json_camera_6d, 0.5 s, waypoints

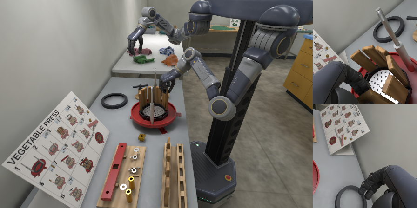R -122 -318 1030, -1 83 55, -75 35 -56, 27, tips 15 26 125, 24 68 126, 6 68 125, -10 41 66, -21 39 60. L 60 -75 945, -1 83 55, 100 5 -5, 7, tips 15 -35 124, 24 -57 125, 7 -57 125, -10 -43 56, -22 -41 51. Base. Camera 666, 1 -83 -55
{"right": {"position": [-0.122, -0.318, 1.030], "rotation": [0.662, 0.421, -0.620, -0.750, 0.355, -0.559], "gripper": 0.027, "thumb": [0.015, 0.026, 0.125], "index": [0.024, 0.068, 0.126], "middle": [0.006, 0.068, 0.125], "ring": [-0.010, 0.041, 0.066], "little": [-0.021, 0.039, 0.060]}, "left": {"position": [0.060, -0.075, 0.945], "rotation": [0.066, -0.553, 0.831, 0.998, 0.047, -0.049], "gripper": 0.007, "thumb": [0.015, -0.035, 0.124], "index": [0.024, -0.057, 0.125], "middle": [0.007, -0.057, 0.125], "ring": [-0.010, -0.043, 0.056], "little": [-0.022, -0.041, 0.051]}, "base": [0.000, 0.000, 0.000]}

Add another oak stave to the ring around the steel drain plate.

{"right": {"position": [-0.122, -0.318, 1.030], "rotation": [0.662, 0.422, -0.620, -0.750, 0.355, -0.559], "gripper": 0.027, "thumb": [0.015, 0.026, 0.125], "index": [0.024, 0.068, 0.126], "middle": [0.006, 0.068, 0.125], "ring": [-0.010, 0.041, 0.066], "little": [-0.021, 0.039, 0.059]}, "left": {"position": [0.060, -0.058, 0.956], "rotation": [0.071, -0.553, 0.830, 0.997, 0.054, -0.049], "gripper": 0.000, "thumb": [0.017, -0.053, 0.117], "index": [0.022, -0.048, 0.121], "middle": [0.005, -0.048, 0.121], "ring": [-0.010, -0.044, 0.055], "little": [-0.021, -0.041, 0.052]}, "base": [0.000, 0.000, 0.000]}
